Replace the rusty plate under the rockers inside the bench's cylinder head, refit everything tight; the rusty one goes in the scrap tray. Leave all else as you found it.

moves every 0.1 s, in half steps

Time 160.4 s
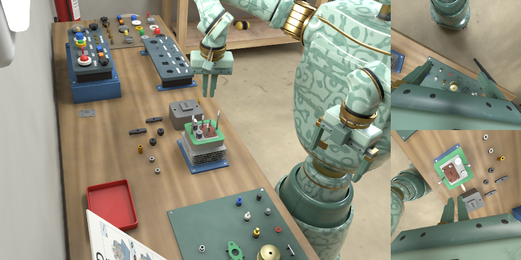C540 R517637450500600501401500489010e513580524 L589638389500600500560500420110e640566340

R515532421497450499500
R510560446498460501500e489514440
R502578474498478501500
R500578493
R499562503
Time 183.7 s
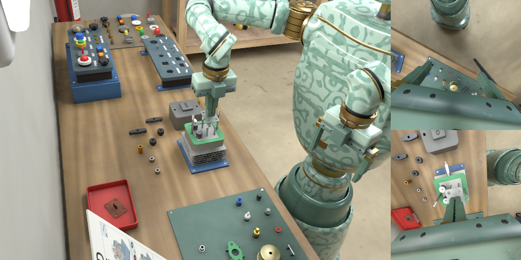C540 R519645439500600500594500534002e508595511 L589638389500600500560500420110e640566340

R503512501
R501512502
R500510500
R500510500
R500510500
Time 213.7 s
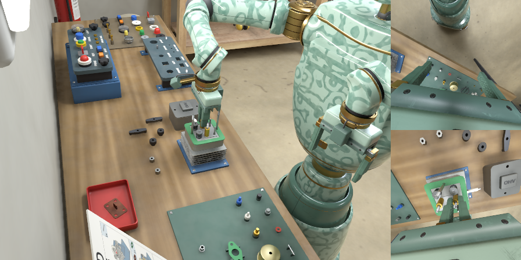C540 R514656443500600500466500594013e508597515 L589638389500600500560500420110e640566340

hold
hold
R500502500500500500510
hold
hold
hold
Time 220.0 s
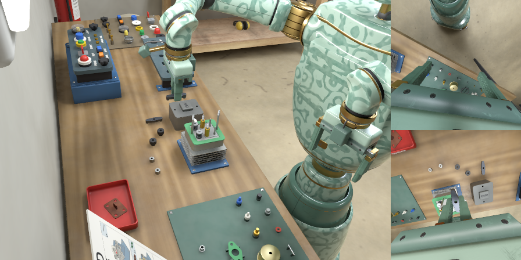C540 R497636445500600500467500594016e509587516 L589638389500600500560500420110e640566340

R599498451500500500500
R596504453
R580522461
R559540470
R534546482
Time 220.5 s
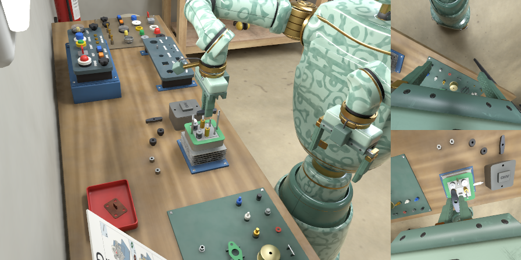C540 R517641435500600501467499594016e508590507 L589638389500600500560500420110e640566340

R513538494
R503524501
R501514502
hold
hold
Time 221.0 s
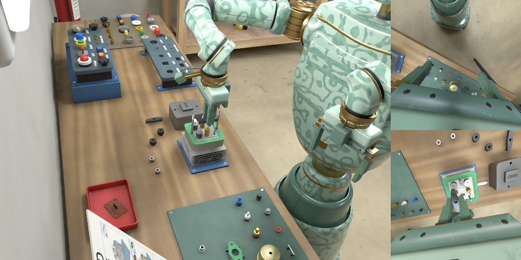C540 R517646434500600500467500594016e508593506 L589638389500600500560500420110e640566340

hold
R501500502
R501502502
R501506502
R501508502
R500510500
R500510500
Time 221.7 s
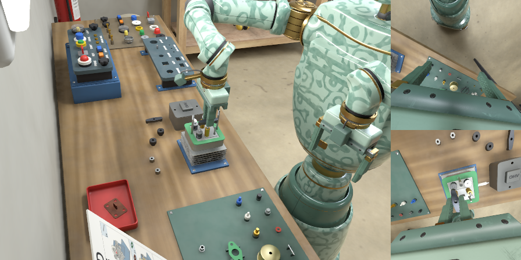C540 R517648434500600500467500594016e508594506 L589638389500600500560500420110e640566340

R502508499
R500510500
R500510500
R501510502
R501510502
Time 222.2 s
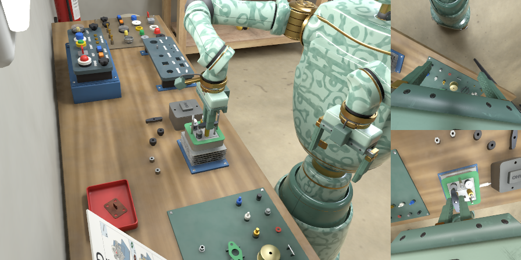C540 R517651434500600500467500594016e508596506 L589638389500600500560500420110e640566340

R500510500
R500508500
R500506500
R500508500
R500500500
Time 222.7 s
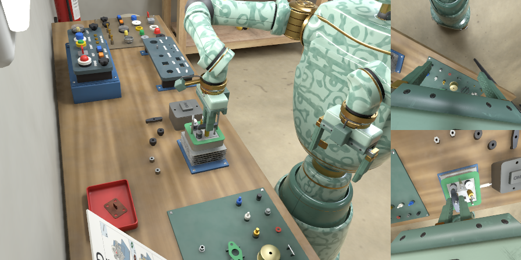C540 R517652434500600500467500594016e508597506 L589638389500600500560500420110e640566340

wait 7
R499502498
hold
R501502497
R503502498
hold
R503502501
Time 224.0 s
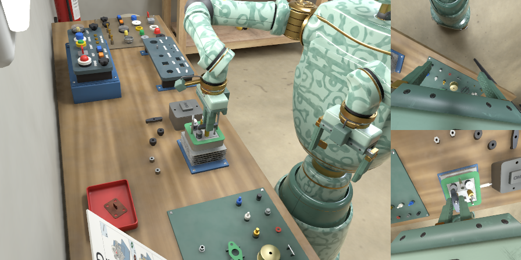C540 R517652434500600500467500595016e508596506 L589638389500600500560500420110e640566340

R502504503
hold
R501504504
R498498501
R497498499
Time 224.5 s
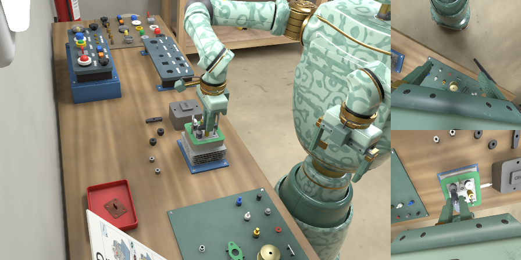C540 R517652434500600500467500594016e508597506 L589638389500600500560500420110e640566340

R499498498
R498500497
R501502497
R500504500498498501500
hold
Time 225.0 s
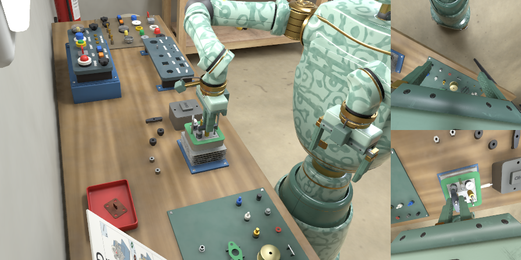C540 R517653434500600500467500594016e508597506 L589638389500600500560500420110e640566340

hold
R500502500500500500510
hold
R501498502
R501482502
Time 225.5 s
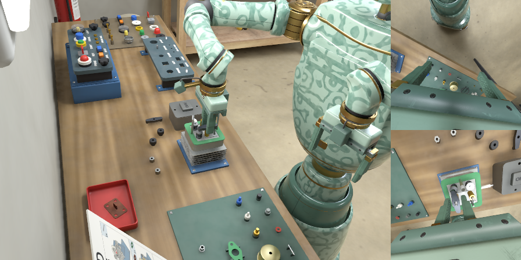C540 R517653434500600500466500594026e508597506 L589638389500600500560500420110e640566340

R503464501
R502446499
R498436501
R480440520
R458454542500502500508
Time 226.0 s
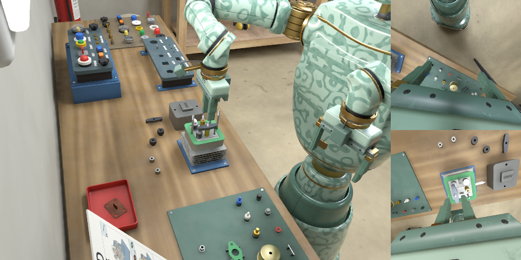C540 R516640436500600500466500594026e508590508 L589638389500600500560500420110e640566340

R440476561
R430492572
R424500577
R424502577
R427514575
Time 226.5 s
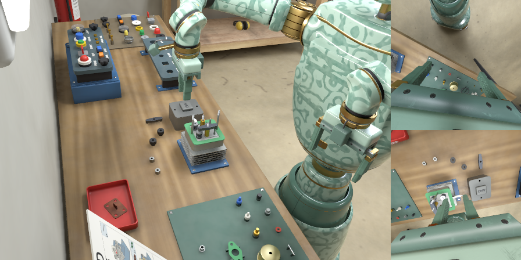C540 R498637454500600499467501594034e511589525 L589638389500600500560500420110e640566340

R428528572
R430546565502500499500
R434558560
R442570553
R450578545
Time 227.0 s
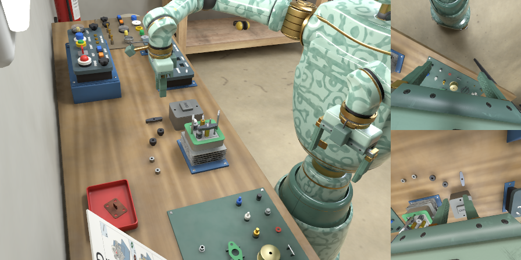C540 R480650470501600500467500594034e513594534 L589638389500600500560500420110e640566340

R468588531
R482590517
R494572506
R500548500
R502528499
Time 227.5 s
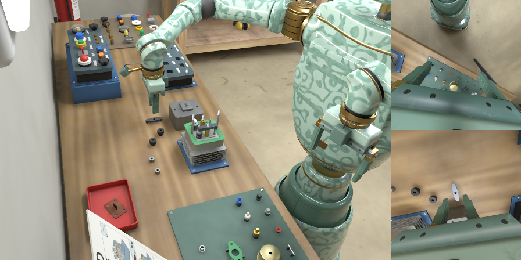C540 R475670475501600500467500594034e513602535 L589638389500600500560500420110e640566340

R502516499
hold
hold
hold
R500516500500500500496
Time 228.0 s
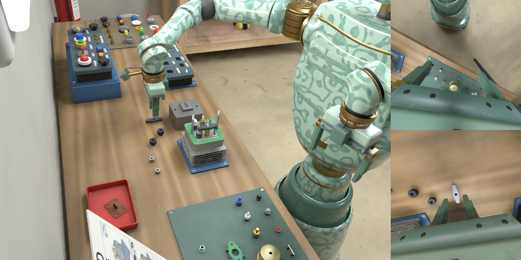C540 R475672475500600500467500594034e513603534 L589638389500600500560500420110e640566340

R500532500
R500536500
R501530502
R501522502
R500516500
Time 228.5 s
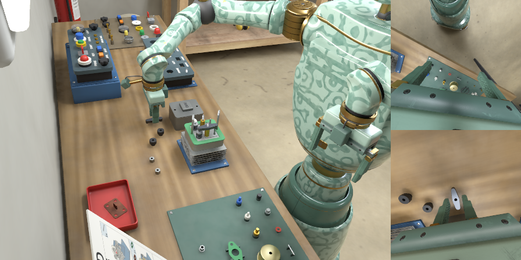C540 R475680475500600500467500594030e513606533 L589638389500600500560500420110e640566340

R500510500
R500508500
R501504502
hold
hold
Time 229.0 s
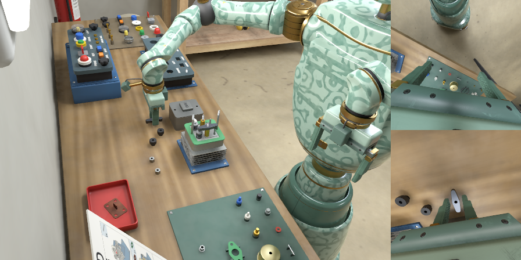C540 R474682475500600500467500594030e513607533 L589638389500600500560500420110e640566340

R502500499498500501471
hold
hold
hold
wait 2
R500480500
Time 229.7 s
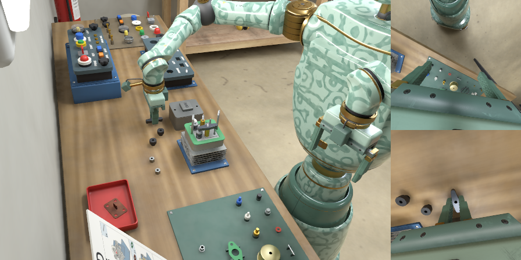C540 R475682474500600499467501594016e513607533 L589638389500600500560500420110e640566340

R500458500
R503430498
R508412494
R518402483e499456503
R532402472
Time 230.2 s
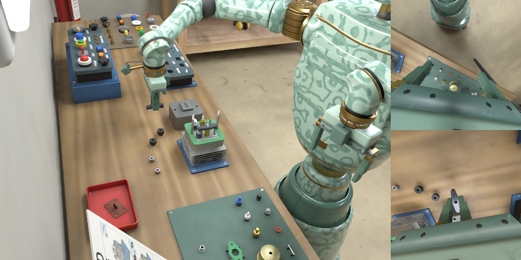C540 R476664473499600499467501594016e514600535 L589638389500600500560500420110e640566340

R544404461
R551410457
R554414455502498499500
R558420450
R568438443
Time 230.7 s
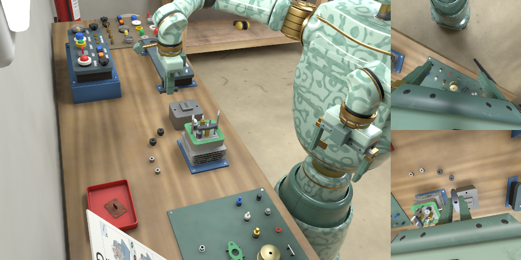C540 R489641462499600500466500594016e512591531 L589638389500600500560500420110e640566340

R579460438
R585480436
R586496438
R577520446
R561540457
